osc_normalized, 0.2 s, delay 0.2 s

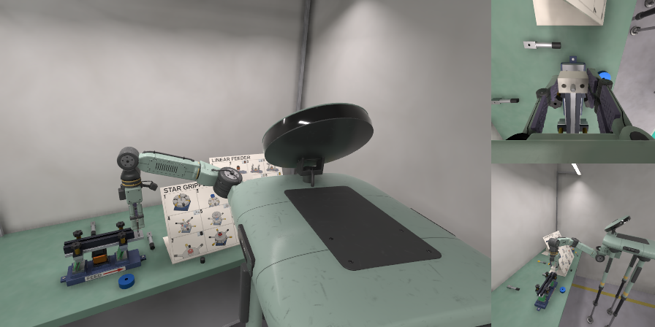R 523 491 1037, 0 0 -100, -97 -26 0, 45. Base. Camera -404 288 1580, 92 -21 -33, -21 -98 3

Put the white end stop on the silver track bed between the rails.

[0.001, -0.001, -0.003, 0.000, 0.000, 0.000, 0.40, 0.000, 0.000, 0.000]
